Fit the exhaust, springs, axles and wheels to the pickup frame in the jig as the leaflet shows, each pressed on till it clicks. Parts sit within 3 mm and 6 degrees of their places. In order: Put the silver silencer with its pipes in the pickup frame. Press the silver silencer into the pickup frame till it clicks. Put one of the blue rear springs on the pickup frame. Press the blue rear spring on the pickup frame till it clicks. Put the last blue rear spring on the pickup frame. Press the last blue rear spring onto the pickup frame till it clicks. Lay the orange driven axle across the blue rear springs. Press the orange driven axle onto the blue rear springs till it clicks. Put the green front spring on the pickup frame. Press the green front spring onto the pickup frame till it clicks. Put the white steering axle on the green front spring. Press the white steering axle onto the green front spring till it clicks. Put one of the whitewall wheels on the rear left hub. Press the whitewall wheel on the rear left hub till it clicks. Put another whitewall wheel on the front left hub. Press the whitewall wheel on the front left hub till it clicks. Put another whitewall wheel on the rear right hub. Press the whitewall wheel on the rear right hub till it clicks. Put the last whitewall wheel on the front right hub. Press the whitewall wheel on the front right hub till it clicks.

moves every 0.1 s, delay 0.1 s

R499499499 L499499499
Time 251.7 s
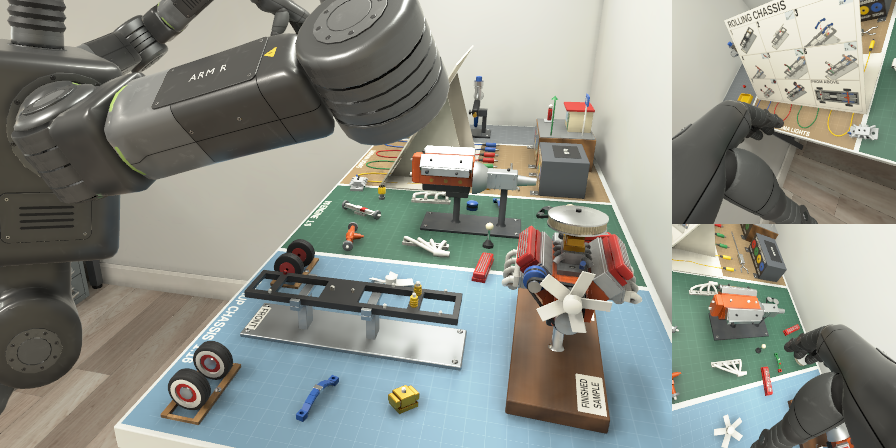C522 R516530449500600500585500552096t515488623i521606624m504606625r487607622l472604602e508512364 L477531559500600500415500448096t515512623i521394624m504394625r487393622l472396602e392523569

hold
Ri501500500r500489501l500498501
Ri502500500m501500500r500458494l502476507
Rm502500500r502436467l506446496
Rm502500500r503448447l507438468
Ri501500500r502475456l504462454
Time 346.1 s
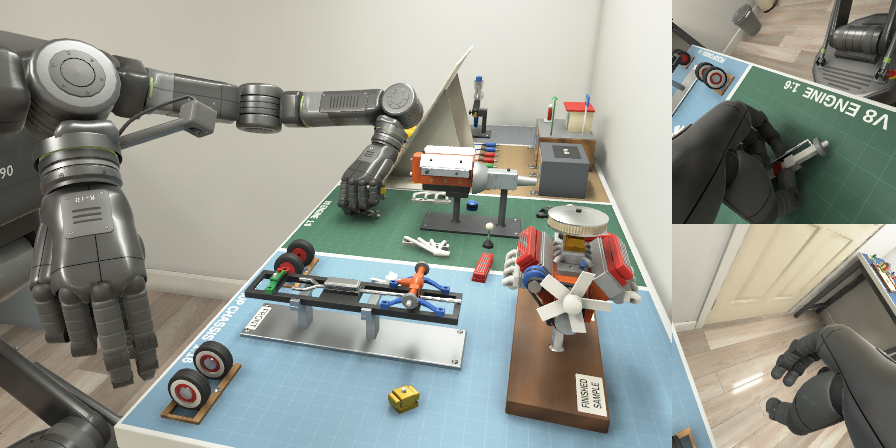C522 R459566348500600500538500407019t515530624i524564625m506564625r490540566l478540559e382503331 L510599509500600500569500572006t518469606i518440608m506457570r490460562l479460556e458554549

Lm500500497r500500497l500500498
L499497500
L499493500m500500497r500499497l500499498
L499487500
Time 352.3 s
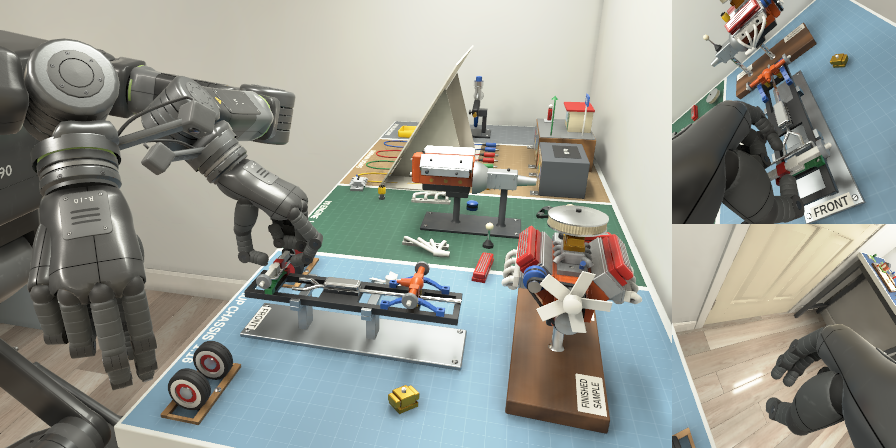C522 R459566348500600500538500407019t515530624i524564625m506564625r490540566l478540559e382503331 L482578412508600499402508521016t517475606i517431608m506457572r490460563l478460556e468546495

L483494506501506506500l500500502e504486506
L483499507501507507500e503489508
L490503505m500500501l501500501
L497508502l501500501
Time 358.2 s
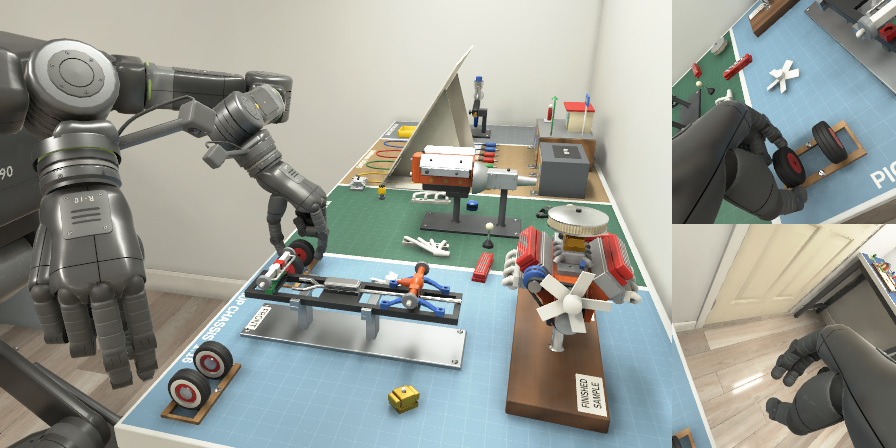C522 R459566348500600500538500407019t515530624i524564625m506564625r490540566l478540559e382504331 L485592455500600500404500527027t515483625i515425625m506457574r490460566l479461560e464547541

Lt500496500i500505500
Lt500499500i500502500
L499497501t500495499i501506499m500500499r500500499l500500499
L499494501t500490498i501510498m500500497r500500497l500500497
L500487501t500488498i501512498
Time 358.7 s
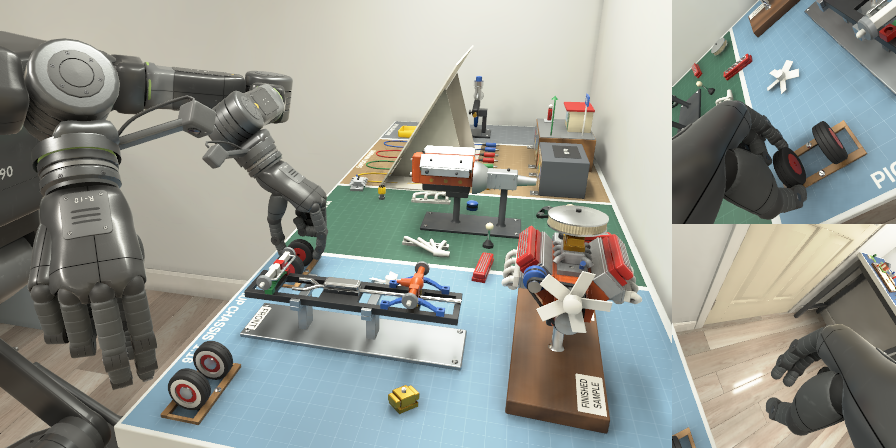C522 R459566348500600500538500407019t515530624i524564625m506564625r490540566l478540559e382504331 L485592455500600500404500527024t515482625i515427626m506457574r490460566l479461559e464547541

L500480501t501488498i501512498m500500497r500500497e502488499
L506476503t501488498m500500497r500500497l501499497e501485502
L519475508m500500497e499485506
L534477505m500500497r500500497e500488502
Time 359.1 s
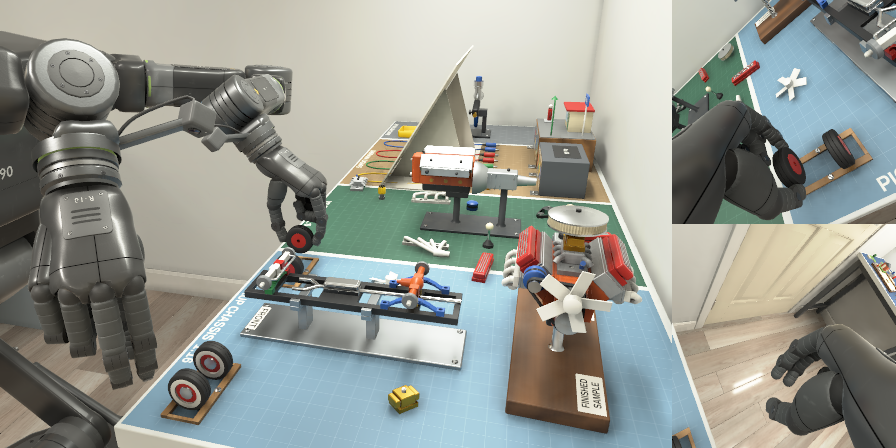C522 R459566348500600500538500407019t515530624i524564625m506564625r490540566l478540559e382503331 L486584455500600500404500527023t515481624i515428626m506457570r490460562l479461556e464541542

L546480496m500500497r500499497l500500498e504490491
L549485483e509493476
L548490474501500499500m500500497r500499497l500500498e512495466
L546493466e512496457
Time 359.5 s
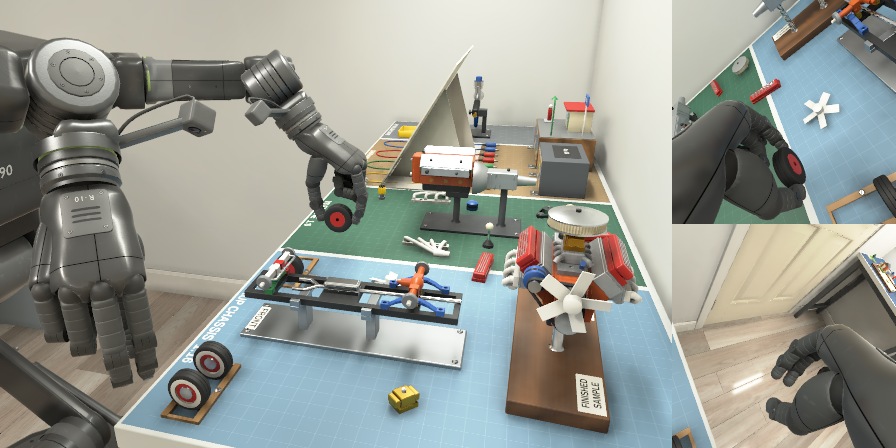C522 R459566348500600500538500407019t515530624i524564625m506564625r490540566l478540559e382503331 L505577452499600500404499527023t515481624i515428626m506457566r490459559l479460553e467538535

L543496461e511497451
L539498458m500499498r500499499l500499499e508497447
L535501455500499499500
L527500453
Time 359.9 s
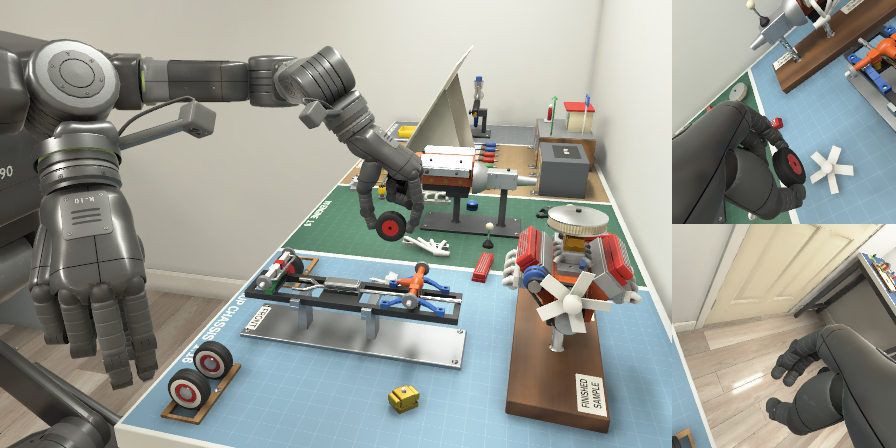C522 R459567348500600500538500407019t515530624i524564625m506564625r490540566l478540559e382503331 L521576439499600501404499527023t515481624i515428626m506457564r490459557l479460552e470537519

L516501454m500499499r499499499l500499499
L505500462
L496500472
L493500484
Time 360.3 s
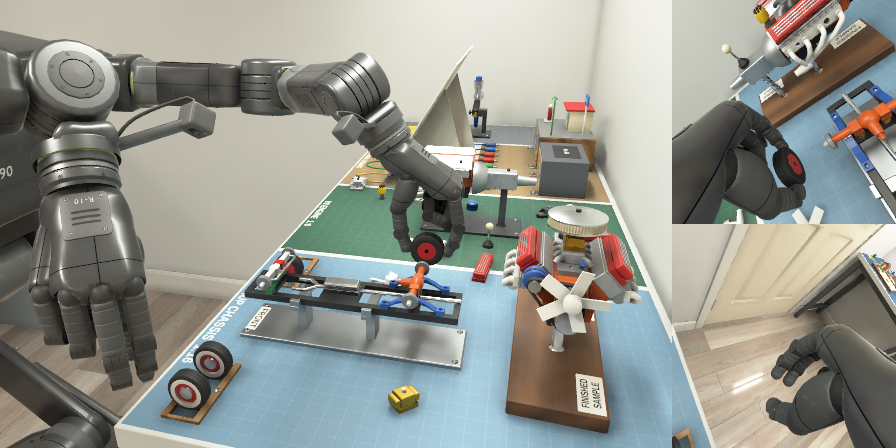C522 R459567348500600500538500407019t515530624i524564625m506564625r490540566l478540559e382503331 L529577419499600501403499526024t515481624i515428626m506455562r490457556l478458551e469536495

hold
L499500500
hold
hold
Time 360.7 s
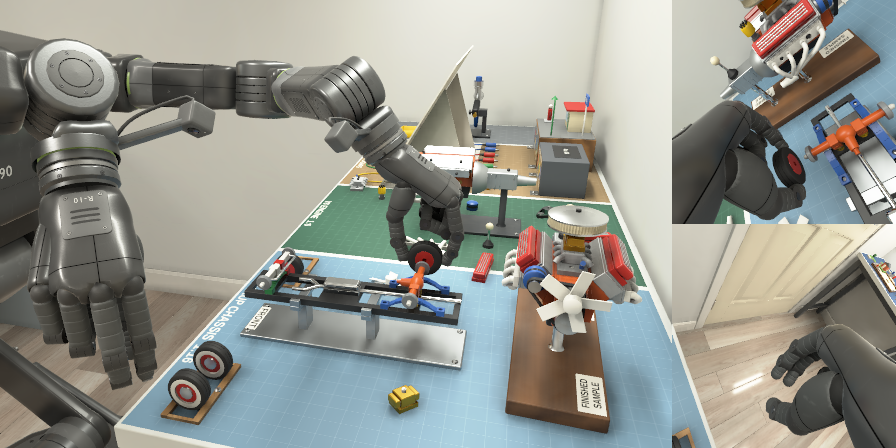C522 R459566348500600500538500407019t515530624i524564625m506564625r490540566l478540559e382503331 L528577416500600501403500526024t515481624i515428626m506455562r490457556l478458551e469536493

L498499497499501500500
L497499493499502500500
L497499493
L497499495
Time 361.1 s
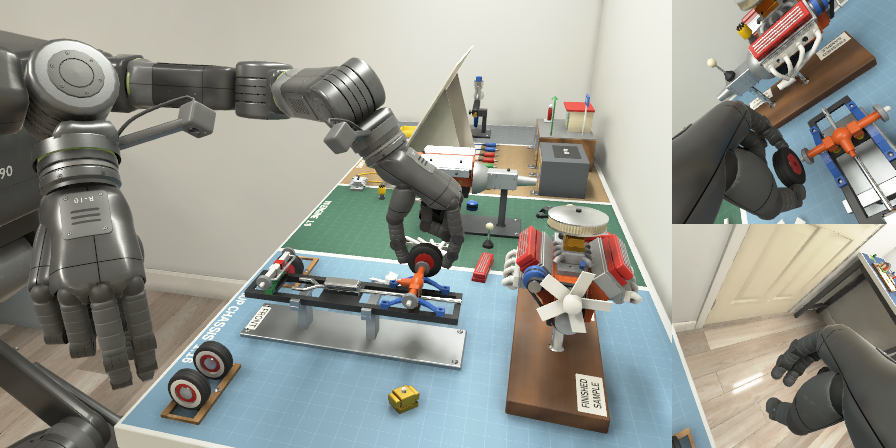C522 R459566348500600500538500407019t515530624i524564625m506564625r490540566l478540559e382503331 L528577414500600500404500527024t515481624i515428626m506455562r490457556l478458551e469536493

L498499497
L498499497
L498499497
L498499497
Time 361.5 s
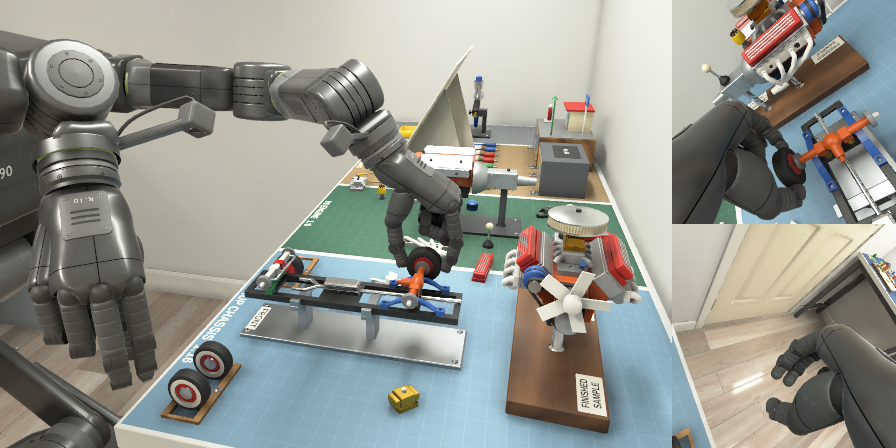C522 R459566348500600500538500407019t515530624i524564625m506564625r490540566l478540559e382503331 L527577412500600500404500528024t515481624i515428626m506455562r490457556l478458551e468536490

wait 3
Lt502494499i501506499
Lt500499500i500500501
Lt500501500i500499500
Lt500501500i500498500
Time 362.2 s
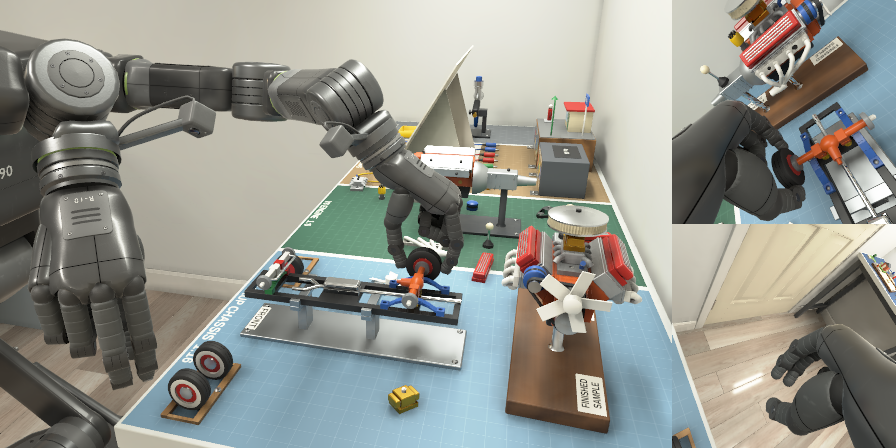C522 R459566348500600500538500407019t515530624i524564625m506564625r490540566l478540559e382503331 L527577411500600500404500528026t513482624i515426626m506455562r490457556l478458551e468536489

Lt500502500i500498499
Lt500503500i500497500
Lt501504500i500495500m500501504r500500503l500501503
Lt501502500m500502507r500501504
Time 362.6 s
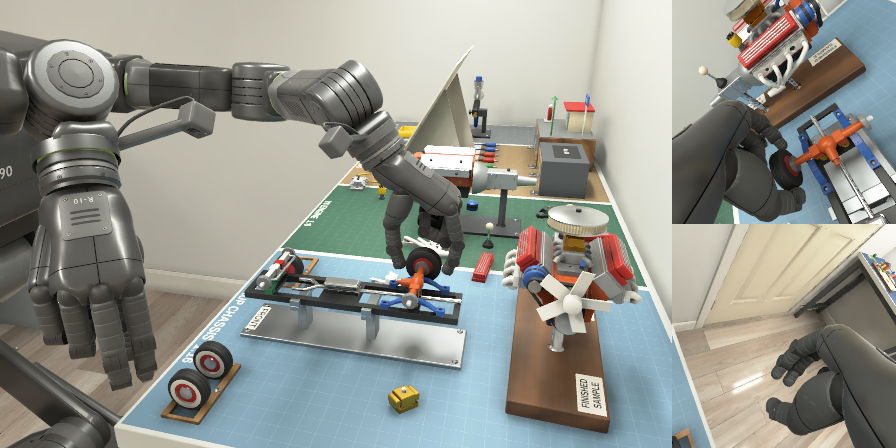C522 R459566348500600500538500407019t515530624i524564625m506564625r490540566l478540559e382503331 L527577411500600500404500528031t514485624i515423626m506455563r490457556l478459551e468536489

Lm500502508r500502507l501502506
Lt501500500m500500506l501501503
L500498503t501501500i501499500m500499505r500499504
L501498506r500500502l500500502
